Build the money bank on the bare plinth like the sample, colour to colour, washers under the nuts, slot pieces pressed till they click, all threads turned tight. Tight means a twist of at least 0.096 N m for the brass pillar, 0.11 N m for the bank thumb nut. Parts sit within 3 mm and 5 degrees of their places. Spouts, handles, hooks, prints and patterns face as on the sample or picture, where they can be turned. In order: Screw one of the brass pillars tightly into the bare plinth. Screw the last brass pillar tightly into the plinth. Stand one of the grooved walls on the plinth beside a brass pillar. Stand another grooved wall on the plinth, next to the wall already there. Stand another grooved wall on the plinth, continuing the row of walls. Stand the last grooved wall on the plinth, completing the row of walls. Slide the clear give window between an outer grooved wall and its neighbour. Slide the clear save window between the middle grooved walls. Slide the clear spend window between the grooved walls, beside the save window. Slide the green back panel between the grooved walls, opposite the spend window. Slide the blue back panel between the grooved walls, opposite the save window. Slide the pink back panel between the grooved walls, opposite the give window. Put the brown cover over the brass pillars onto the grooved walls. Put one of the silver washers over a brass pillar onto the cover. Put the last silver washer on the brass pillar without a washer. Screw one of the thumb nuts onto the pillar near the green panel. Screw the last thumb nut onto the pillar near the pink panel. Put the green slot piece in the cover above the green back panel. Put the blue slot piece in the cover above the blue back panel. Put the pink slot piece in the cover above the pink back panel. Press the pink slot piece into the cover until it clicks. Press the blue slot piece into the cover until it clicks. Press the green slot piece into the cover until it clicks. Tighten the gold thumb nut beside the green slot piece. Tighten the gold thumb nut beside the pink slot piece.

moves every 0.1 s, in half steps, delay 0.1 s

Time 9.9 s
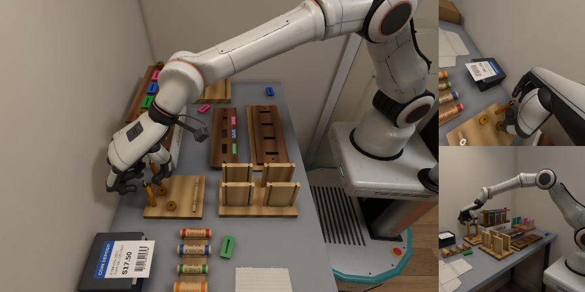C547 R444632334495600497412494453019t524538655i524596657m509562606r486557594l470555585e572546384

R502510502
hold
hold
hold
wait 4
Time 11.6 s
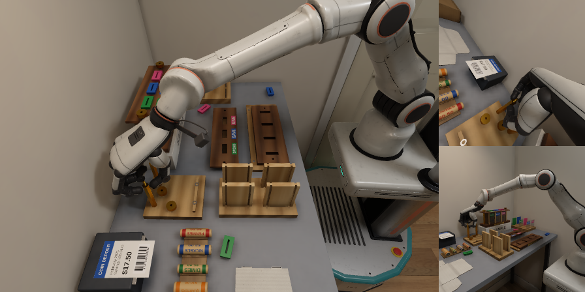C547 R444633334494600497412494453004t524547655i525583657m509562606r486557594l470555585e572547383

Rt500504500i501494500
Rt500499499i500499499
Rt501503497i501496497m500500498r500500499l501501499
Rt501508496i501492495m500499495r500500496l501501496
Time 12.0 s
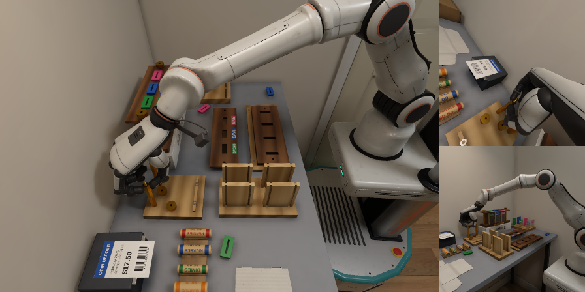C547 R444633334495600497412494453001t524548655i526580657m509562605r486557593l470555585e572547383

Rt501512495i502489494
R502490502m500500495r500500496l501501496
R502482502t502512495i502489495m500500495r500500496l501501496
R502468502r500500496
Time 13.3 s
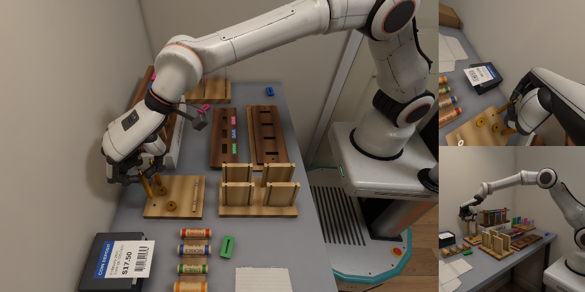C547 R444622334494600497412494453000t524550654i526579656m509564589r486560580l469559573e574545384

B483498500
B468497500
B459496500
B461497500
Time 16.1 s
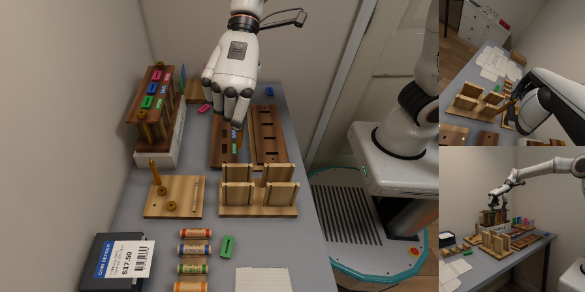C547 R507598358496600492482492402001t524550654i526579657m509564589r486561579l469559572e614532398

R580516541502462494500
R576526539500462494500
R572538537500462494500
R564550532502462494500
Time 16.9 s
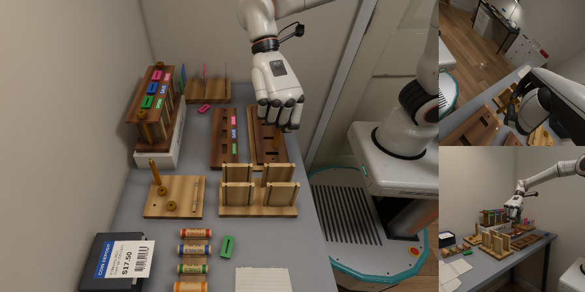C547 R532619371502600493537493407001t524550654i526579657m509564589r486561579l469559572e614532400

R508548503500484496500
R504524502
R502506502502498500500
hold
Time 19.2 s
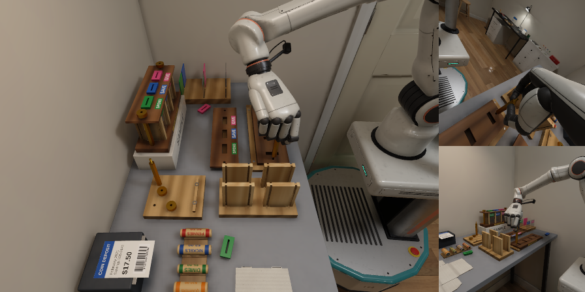C547 R532628372504600493543492410001t524550654i526579657m509564589r486561579l469559572e609534400

R502508502
R502510500
R502508500
hold
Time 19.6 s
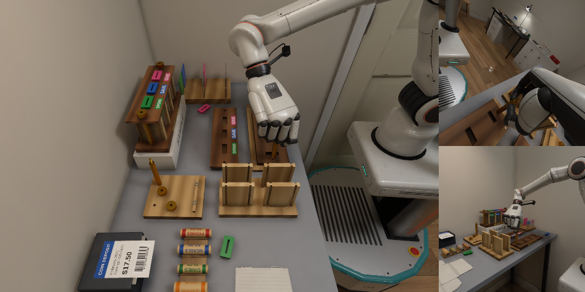C547 R532631372504600493543492410001t524550654i526579657m509564589r486561579l469559572e608534400

hold
hold
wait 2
R502498502500512500500
R500498502500528500500
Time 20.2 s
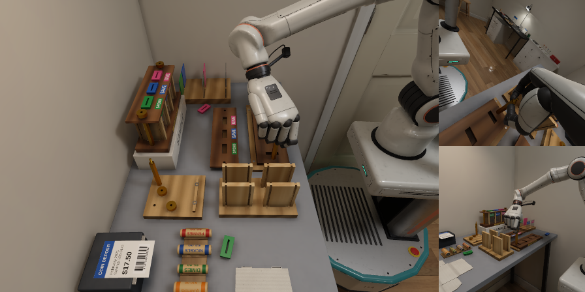C547 R532631372504600494537493408000t524550654i526579657m509564589r486561579l469559572e609534400

R500498502500546500500
R500500504500564502500
R502500504500580502500
R502498504500590502500
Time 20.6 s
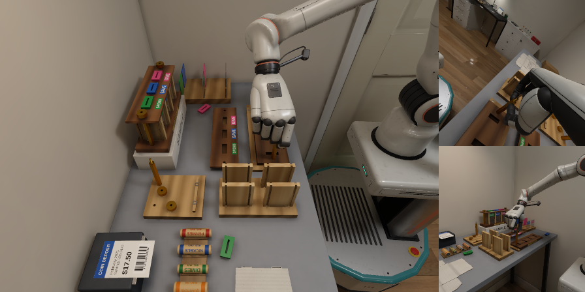C547 R531631372501600493495494400000t524550654i526579657m509564589r486561579l469559572e622529401

R502498506500594504500
R502500506500590504500
R502500504500574504500
R502498504500558504500
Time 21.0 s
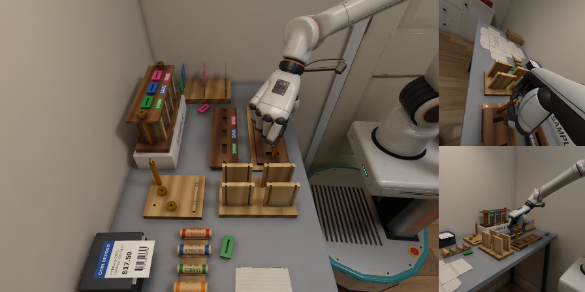C547 R531631373497600494435494425000t525550654i526579657m509564589r486561579l469559572e645526398

R502500504502550504500
R504500504502548502500
R502500504502542502500
R502500504502532502500
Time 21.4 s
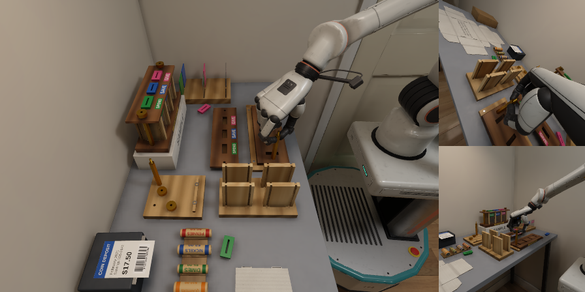C547 R531631374495600496412494453000t525550654i526579656m509564589r486561579l469559572e656526398

R502500504500526502500
R502500504500524500500
R502500504500524500500
R502500502502526500500
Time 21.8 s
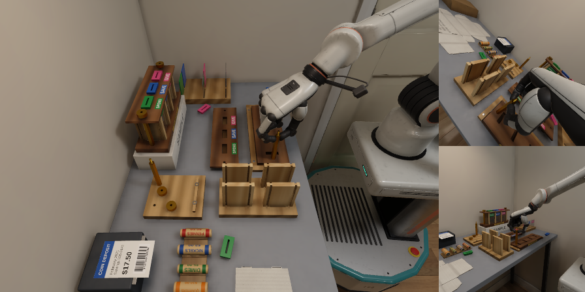C547 R531631374494600497404493471000t525550654i526579657m509564589r486561579l469559572e660527399

R502500502502526500500
R502500504500526500500
R502500504500526500500
R502500504500526500500
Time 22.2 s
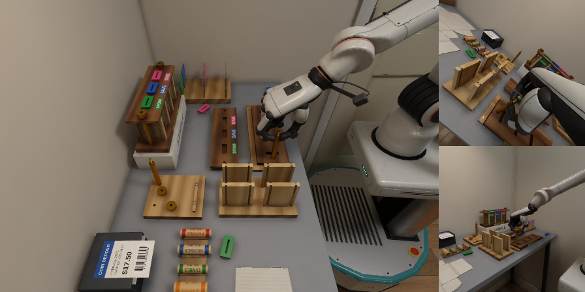C547 R532631374493600499401493491000t525550654i526579657m509564589r486561579l469559572e662527401

R502500504500528500500
R502500504500528500500
R502500504500526500500
R502500504500526500500
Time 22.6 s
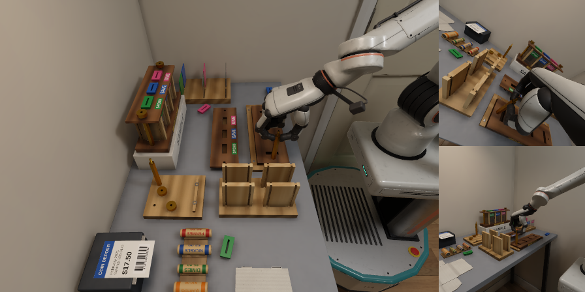C547 R532631374493600501401493511000t525550654i526579657m509564589r486561579l469559572e661527402

R502500504500530500500
R504500504500544500500
R504500504500562500500
R504500502500572500500
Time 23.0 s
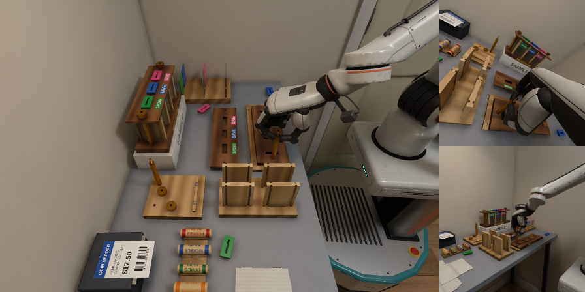C547 R532631374493600503410493544001t525550654i526579657m509564589r486561579l469559572e655526402

R504500502500580498500
R504500502500588498500
R504500500500592498500
R504500500500598498500
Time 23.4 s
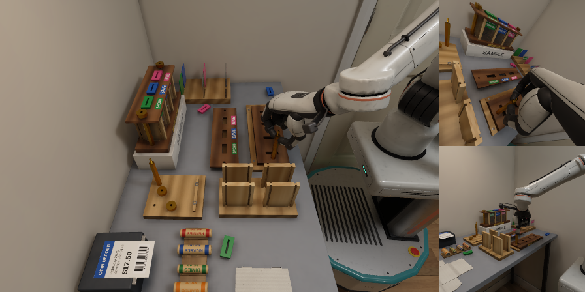C547 R533631374496600506456492589001t525549655i526578657m509564589r486561579l469559572e636527392

R504500500500598496500
R504500498498600496500
R504500498498600496500
R502500498498600498500
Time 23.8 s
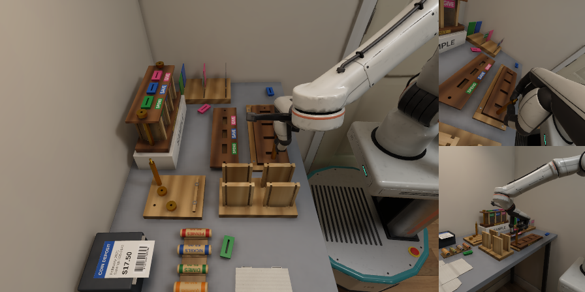C547 R534631374502600508538492592001t524549655i526578657m509564589r486561579l469559572e615533382

R500500496498600498500
R500500498496598498500
R500500498496598498500
R498500498496598500500
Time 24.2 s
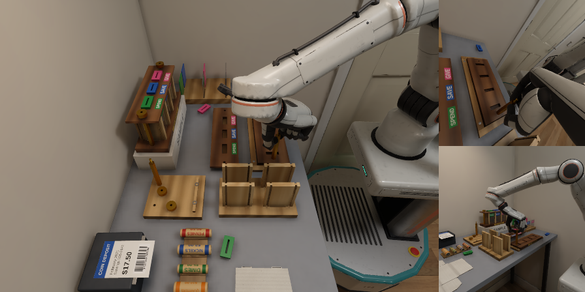C547 R534631373507600505591492541001t524549654i526578657m509564589r486561579l469559572e598542382

R498500498496588500500
R498500500494578500500
R498498500494558500500
R500498500496540500500
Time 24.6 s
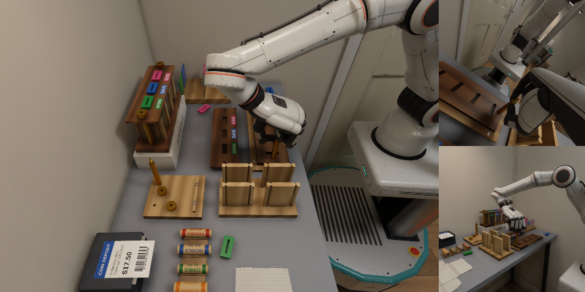C547 R533631372508600501599492493001t524549654i526579657m509564589r486561579l469559572e593544388

R500498500496520502500
R500498500496506502500
hold
hold
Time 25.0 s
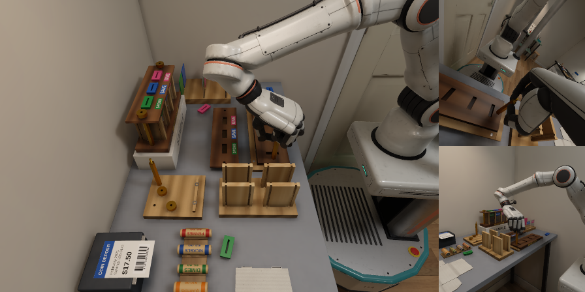C547 R533631372508600499598492484001t524550654i526579657m509564589r486561579l469559572e594544390

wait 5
R502500500t502507498i501494497
R502500500500502500500t500501500i500499500
Rt500499500i500501500
Rt500498500i500501500
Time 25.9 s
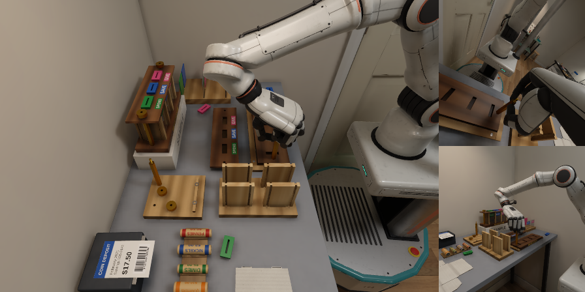C547 R533631372508600499598492483002t524548655i526580657m509564589r486561579l469559572e594543390

Rt500498500i500502500
R502500500498498500500t500497500i500502500
R502498500500486502500t500493500i499510499m500499505r500499502l500499502
R504496502500470506500t500495500i499509499m500499508r500499506l501497508
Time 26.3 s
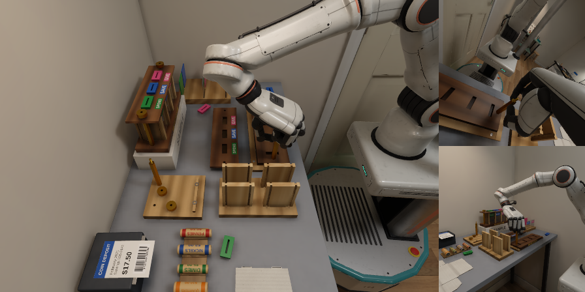C547 R533631372508600499599492487008t524544655i526584657m509564590r486561580l468559572e594544389

R506496502499450508500t500499500i499506500m500499508r500498505l501498505
R506498502499434510500m499500509r500497508l502497505
R504500502499416512500m499499508r500499505l501498504
R506498504497402514500m500499505r499501505l501498504
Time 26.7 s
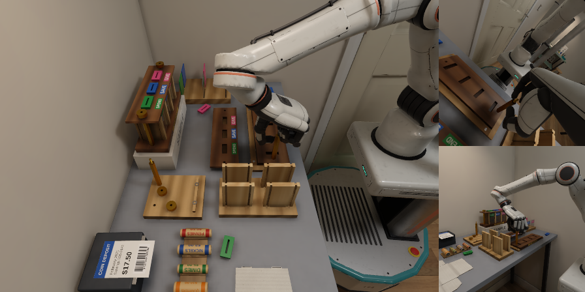C547 R533631372500600499593500536012t524543655i525591657m509562602r486558589l470555580e600540385

R506496506493398514500i500499500m500500503r500500503
R504496506491398511500r500500503l500500502
R502496506489398509500r500499502l500501502
R502496506488398507500m500500501r500499502
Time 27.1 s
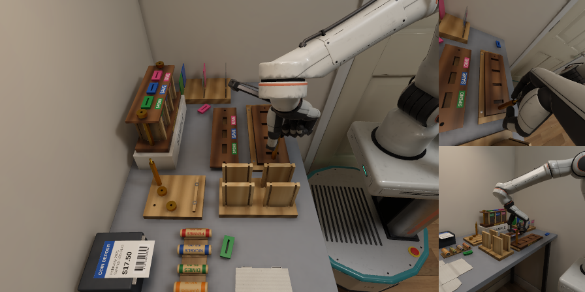C547 R533631372496599488541512591011t524543655i525590657m509562605r486558593l469555584e618531386

R499496508488398505500
R500496506492398501500
R500496504496398502500
R498498504500400502500
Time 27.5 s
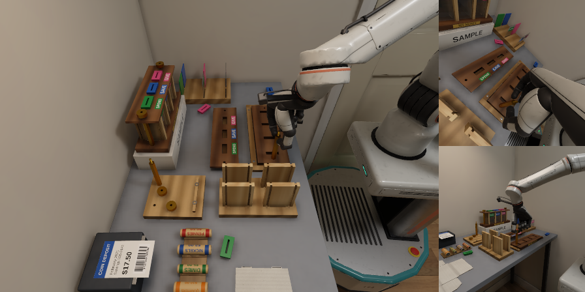C547 R534631373509598482465520592011t524543655i525590657m509562605r486557594l470555584e635527394

R498498504500404502500
R498498502500408502500
R498498502500416504500
R500498502498428504500
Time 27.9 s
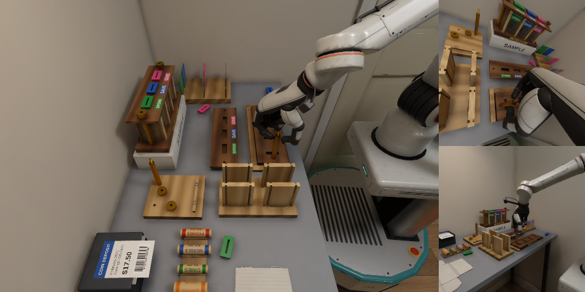C547 R533631374518598492414520547011t524543655i525590657m509562605r486557594l470555584e646526398

R500496502498434502500
R498496502498440502500
R498498500498444502500
R498500500498446502500
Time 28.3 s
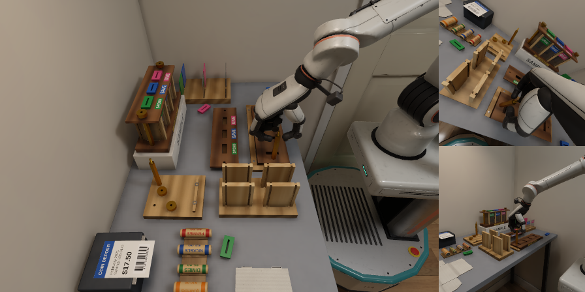C547 R533631374520598501402520502011t524543655i525590657m509562605r486557594l470555584e648526399

R498498500498446502500
R500498500498446500500
R500498500498444500500
R498498500496444500500
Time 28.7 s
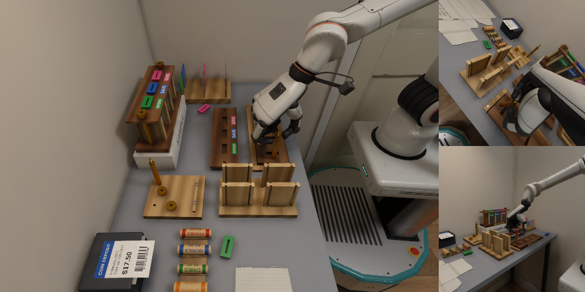C547 R533631374517598510413520456011t524543655i525590657m509562605r486557594l470555584e646526398

R498500500496444500500
R500500500498440500500
R500498498498436500500
R500498498498432498500
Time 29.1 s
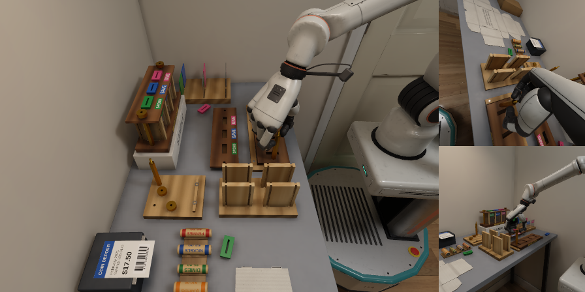C547 R532631374512598516438520424011t524543655i525590657m509562605r486557594l470555584e639526398

R502500498498426498500
R502500500498422498500
R502498500498416498500
R502500498498410496500
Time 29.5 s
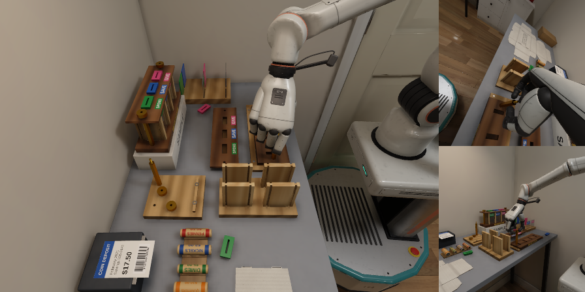C547 R532631374500598520493519402011t524543655i525590657m509562605r486557594l470555584e627528398

R502500498500424496500
R502500498500446496500
R502498500500470496500
hold
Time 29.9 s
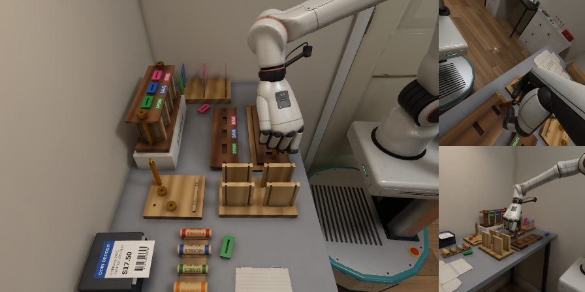C547 R532631373493598518535519408011t524543655i525590657m509562605r486557594l470555584e619530397

hold
hold
R502498500500502500500t500503500i500496500
R502500502500504500500t500505500i501495500
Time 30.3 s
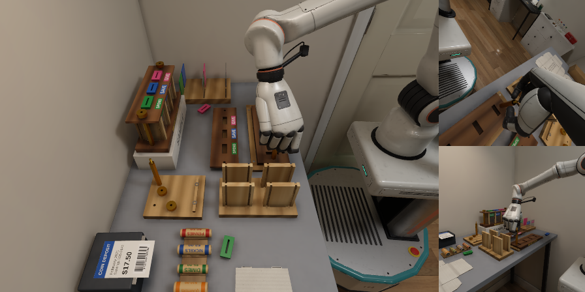C547 R532631373494598518535519408010t524544655i525590657m509562605r486557594l470555584e618530397

Ri501494500
Rt500503500i501494499
R502498500t500502500i500494500
R502498500500502502500t500502500i500495500
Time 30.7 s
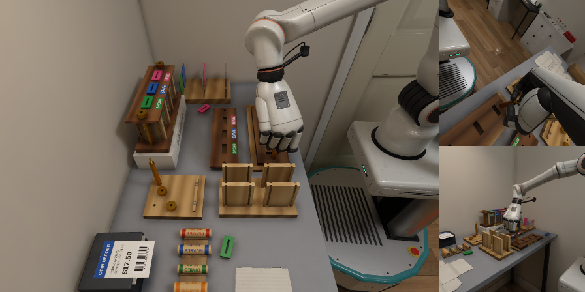C547 R532631373494598518534519408002t524548655i526583657m509562605r486557594l470555584e618530397

R502498500500512502500t500500499i500498499
R500498502500526500500t501505497i501495496m500500497r500500497l501501498
R500498504500546500500t501510495i502491494m500500495r500500496l501501496
R500498504498564502500t501511495i502489494r500500496
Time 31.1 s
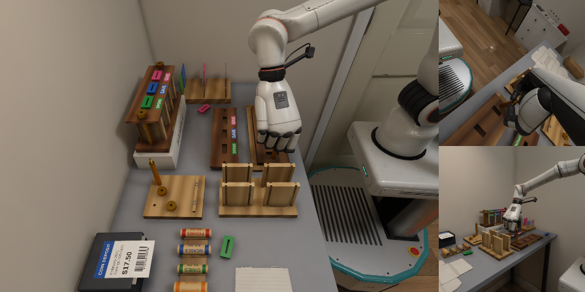C547 R532631373498598520515520403001t525549654i526582656m509562602r486557591l470556582e621529397

R500496504498578502500t501511495i502488494m500500495r500500496l501501496
R502496504500584502500m500500496r500500496l501501497
R502496504500582502500m500500496r500501496l501501497
R502496504500574502500m500500496r500501496l500501497
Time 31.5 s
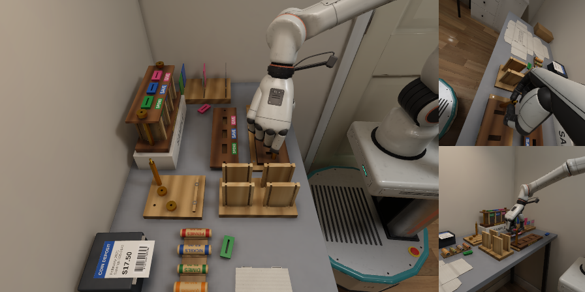C547 R532631374511598516450519416001t525549654i526582656m509562596r486558586l470557577e633527398

R504498504502570502500m500500496r500501496l500501497
R504498504502566502500m500500496r499501496l500501497
R504498504502562502500t500511496m500501496r499501497l500501497
R504498504502558502500
